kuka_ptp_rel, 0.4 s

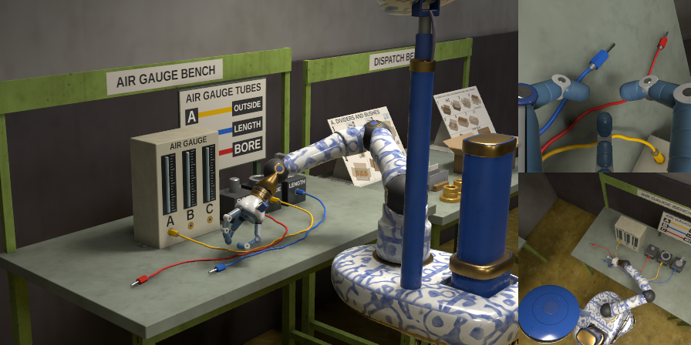R joints 47 74 81 118 -53 33 22, 464 245 920, 3 72 -69, 87 32 37, 36, tips 0 -26 132, 22 13 133, -22 13 133. Torso joints 527. Base. Camera -986 1685 1671, 66 -71 -26, -73 -68 0

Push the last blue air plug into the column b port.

PTP_REL {A1 -3.92, A2 0.09, A3 -1.71, A4 -0.92, A5 -0.74, A6 -0.99, A7 -0.05}
GRIP(35.6)
